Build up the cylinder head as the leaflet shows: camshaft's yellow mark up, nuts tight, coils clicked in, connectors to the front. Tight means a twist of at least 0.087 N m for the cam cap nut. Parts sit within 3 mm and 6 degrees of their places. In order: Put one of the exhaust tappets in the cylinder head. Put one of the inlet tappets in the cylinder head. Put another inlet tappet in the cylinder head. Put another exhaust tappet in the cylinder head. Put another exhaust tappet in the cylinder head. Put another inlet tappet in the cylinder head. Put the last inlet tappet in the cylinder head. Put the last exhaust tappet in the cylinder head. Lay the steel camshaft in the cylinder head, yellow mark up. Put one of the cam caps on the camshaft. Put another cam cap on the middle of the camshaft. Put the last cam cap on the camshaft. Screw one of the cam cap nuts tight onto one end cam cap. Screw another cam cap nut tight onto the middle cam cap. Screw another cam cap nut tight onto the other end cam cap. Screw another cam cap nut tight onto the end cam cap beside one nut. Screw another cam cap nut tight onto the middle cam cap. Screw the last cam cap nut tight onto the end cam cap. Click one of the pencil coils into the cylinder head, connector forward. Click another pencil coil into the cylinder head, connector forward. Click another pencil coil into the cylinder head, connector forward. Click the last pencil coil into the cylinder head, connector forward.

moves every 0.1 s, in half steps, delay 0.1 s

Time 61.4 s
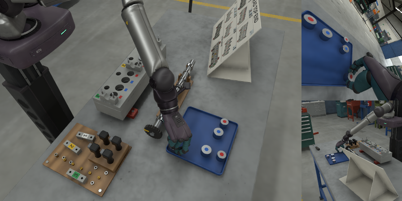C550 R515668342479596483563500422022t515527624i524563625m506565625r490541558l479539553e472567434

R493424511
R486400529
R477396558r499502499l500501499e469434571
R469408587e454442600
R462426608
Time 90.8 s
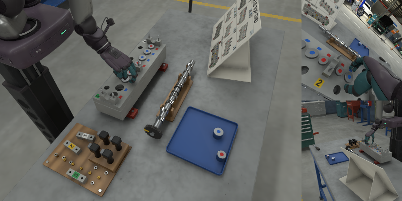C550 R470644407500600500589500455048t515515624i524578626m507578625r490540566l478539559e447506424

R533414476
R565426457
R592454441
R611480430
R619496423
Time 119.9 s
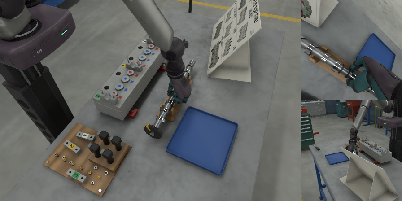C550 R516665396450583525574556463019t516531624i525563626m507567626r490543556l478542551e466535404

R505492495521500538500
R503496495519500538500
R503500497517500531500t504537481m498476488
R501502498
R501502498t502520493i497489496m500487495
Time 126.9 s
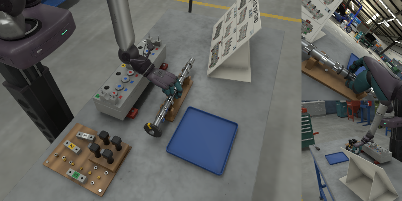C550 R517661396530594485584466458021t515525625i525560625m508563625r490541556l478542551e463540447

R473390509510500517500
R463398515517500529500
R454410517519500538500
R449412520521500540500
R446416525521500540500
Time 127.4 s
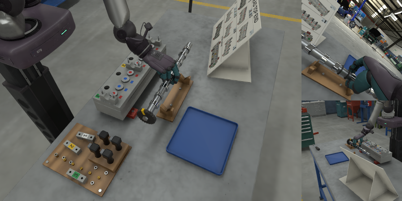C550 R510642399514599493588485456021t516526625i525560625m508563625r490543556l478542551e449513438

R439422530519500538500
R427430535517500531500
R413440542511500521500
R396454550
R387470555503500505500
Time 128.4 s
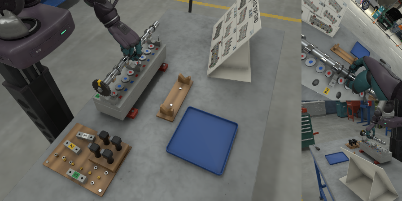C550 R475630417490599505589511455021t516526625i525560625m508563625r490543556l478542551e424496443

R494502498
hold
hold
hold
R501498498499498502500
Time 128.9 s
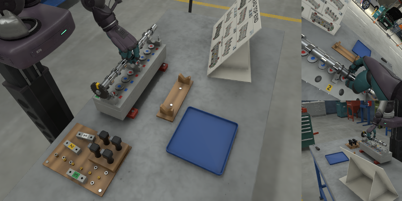C550 R474633417490599505589512455021t516526625i525560625m508563625r490543556l478542551e426497443

R501508496498496501500
R499518496
R499520496
R497520497
R499520498
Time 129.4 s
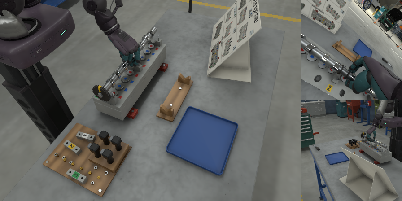C550 R474637417489599504589512457021t516526625i525560625m508563625r490543556l478542551e432500444

R496520499500500500500
R498518499
R498508499
R499498498
hold
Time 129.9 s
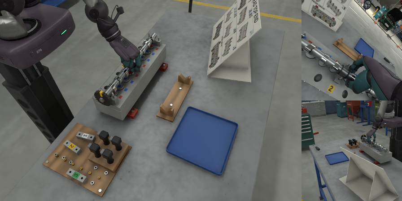C550 R474643417488599504589512457021t516526625i525560625m508563625r490543556l478542551e437505445

hold
hold
hold
R496490499
hold
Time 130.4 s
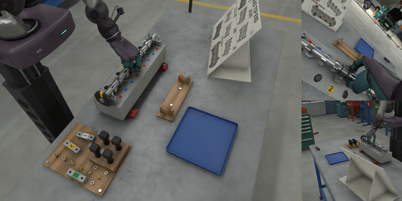C550 R474643416488599504589512457021t516526625i525560625m508563625r490543556l478542551e438505445

R496494499
R499496498
R499500498
R499500498
R498500499
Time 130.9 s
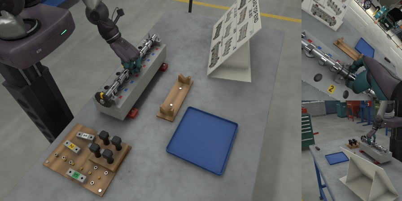C550 R474645416488599504589512457021t516526625i525560625m508563625r490543556l478542551e439506445

R498500499
R498500499
R496500499
R496500499
hold
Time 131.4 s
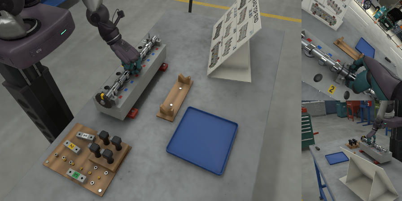C550 R474646416489599504589512456021t516526625i525560624m508563625r490543556l478542551e441507445

hold
R498488499
hold
hold
hold
R496488499
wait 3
Rt504540482i496484493m497481491
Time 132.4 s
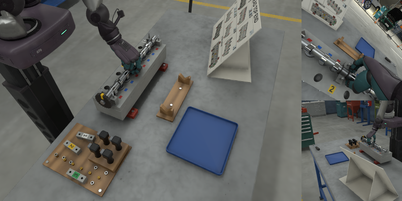C550 R474646416488599504589512457021t516526625i525561625m508563625r490543556l478542551e440507445

R496502499t501520494i498492497m498490496
R497508497t500499500i501500500m501500500
R497510497t501497500i501502500m502502500
Rt501496500i501504500m501504500
R496508501499498502500t500491499i501512500m500512500r500498502l500499502
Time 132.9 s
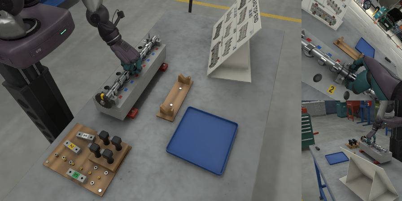C550 R474647416489599504589512456026t516522625i525563625m508564624r490543556l478542551e441508445

Rt499491499i499514500m500517501r500499504l500499503
Rt499495500m499514502r500497504l501497504
R496498499500500500500t499500500i499504500m499503500r500499506l501499505
Rt500502500m499498500r500499503
Rt500502500m499497500r500500502l500500503
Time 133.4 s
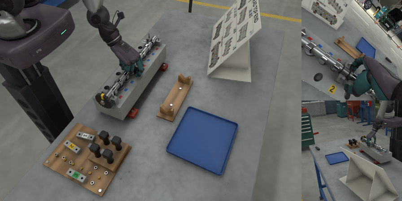C550 R474647416488599503589512457046t515516624i524576625m507578625r490540563l479539557e442508445

Rr500500502
Rt500501500l500500502
Rr500500502
Rr500500502
R498484499
R498460499
R497430497
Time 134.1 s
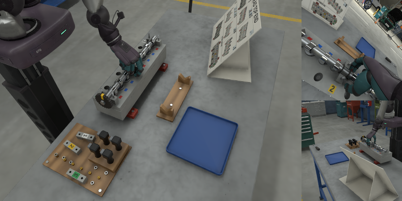C550 R474646416488599503589512457044t515517624i524576625m506576625r490540566l478539559e440506445

R493404494t500499500i500502500m500502500
R483400477499500498500t500487500i500514500m500514500
R467410450499500496500t500482500i500519500m500518500
R450438421497502495500
R441464400498502493500i499506500
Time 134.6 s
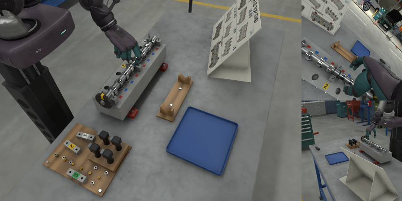C550 R471628412490599503590510457073t515503624i524592625m506591625r490540566l478539559e420492437

R437482393498502493500m500502500
R435490390498502493500
R433492390498500493500
R433492390498500491500
R436490395498500491500
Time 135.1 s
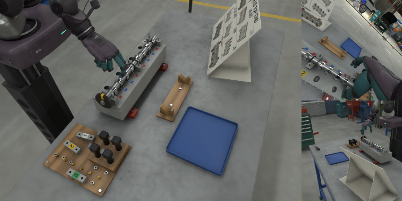C550 R457624386496600501590504456081t515499624i523594625m506595625r490540566l478539559e417487415

R441490402498502491500e484498434
R450492421
R461496442
R476498465
R486498482
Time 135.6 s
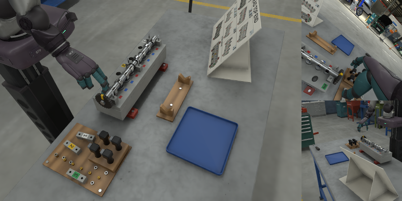C550 R448623371500600500589501455081t515499624i523594625m506595625r490540566l478539559e414487404

hold
hold
hold
R498500499501500498500
Rt500502500i500498500m500499500
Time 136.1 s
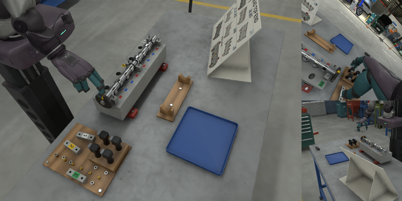C550 R447622370500600500589500455081t515499624i523594625m506595625r490540566l478539559e414487404

R507502514t500513500i500487500m500488500
R522502537499500502500t500513500
R541506566t500513500i500488500m500488500
R557508593501500502500t500504500i500498500m500498500
R567510610501500502500t501517498i500491499m500492498r500500498l501500498
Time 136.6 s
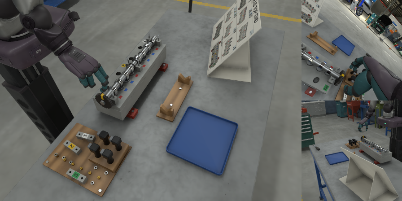C550 R453623379499600500589501455052t515513624i523580625m506581625r490540566l478539559e416487410

R570512619501500504500t500503500i500496500m500495500r499500500l501500500
R564528612501500504500t500502500i500498500m500498500r500500501
R552554594503500503500t501513498i500492499m500492499r500500499l500500499e582546589
R535570563t500498500i501500500m500499500r500500501l500500501e600560567
R518572534e599564540
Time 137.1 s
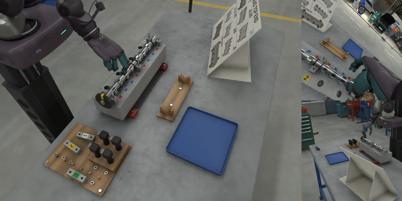C550 R466633401496600502589504455034t516524623i524573625m506574624r490540566l479539559e429494428

R505552512t499491501i500505501r500500501
R498528501
hold
hold
hold
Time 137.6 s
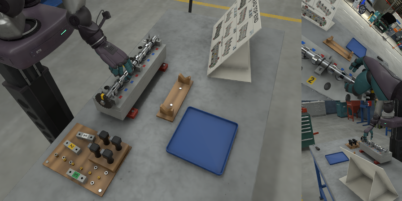C550 R467638402497600502589504455043t515518624i524577625m506576625r490540566l479539560e438500430

hold
R498516499
R496534499
R496544499
R498538499
R496524499
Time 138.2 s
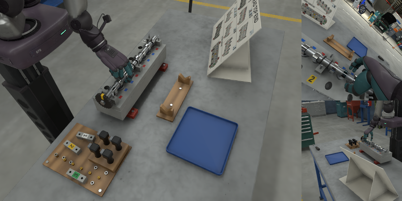C550 R467644402496600502589504455043t515518624i524577625m506576625r490540566l479539560e445506431

R496510499
hold
Rt500505500i500495500m500496500
hold
Rt500505500i500495500m500496500
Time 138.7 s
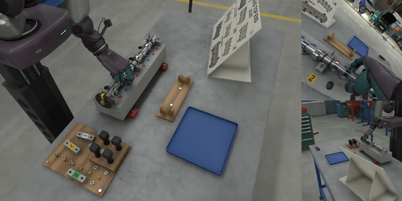C550 R467646402496600502589504455037t515521624i524573625m506573625r490540566l479539560e447508431

Rt500504500i500495500m500496500
Rt500503500i500495500m500496500
Rt500503500i500495500m500496500
Rt500503500i500495500m500496500
Rt500503500i500495500m500496500
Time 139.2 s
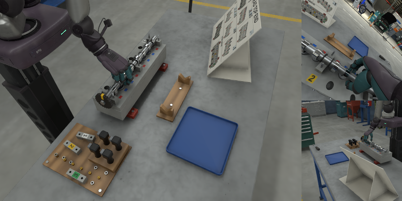C550 R467646402496600502589504455026t515525624i524566626m506568625r490540566l479539560e447508431

Rt500504500i500494500m500496500
Rt500504500i500494499m500496500
Rt499504500i500499499m500496500
Rt500504499i499495499m500498499
Rt501516495i498490497m500494497r500500497l500500498
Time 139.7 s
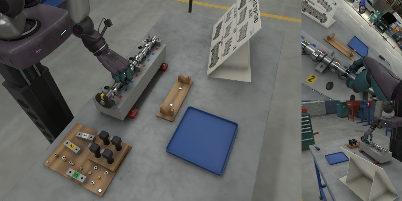C550 R467646402497600502589504455019t515529625i524563626m506563626r490540566l479539560e447508431

Rt503526490i497484495m499488494
Rt503529488i497483493m499486493r500500497l501500497
Ri498482494m499486494r500500497
Rr500500497l501501497
Ri498483494r500500497
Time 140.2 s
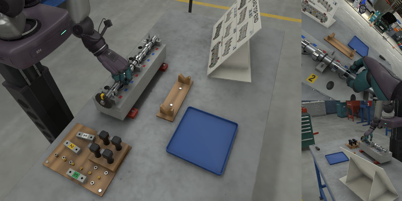C550 R467646402496600502589504455015t515532624i524561626m506562624r490540562l479539557e447508431

Rr500500497l500500498
Rr500501497l500500498
hold
Rr500501498l500501498
hold
